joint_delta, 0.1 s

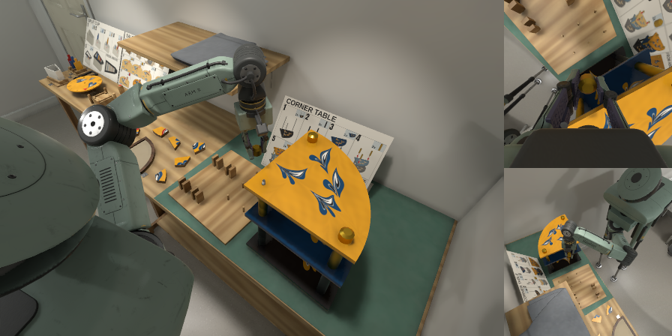R joints -51 118 61 102 -121 -104 -102, 641 -72 1104, 9 -3 -100, 64 -77 8, 28. Torso joints 612. Base. Camera 116 -299 1604, 64 29 -71, 41 -91 0

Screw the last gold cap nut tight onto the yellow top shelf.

R514536456501422472259473 T499 B500500500
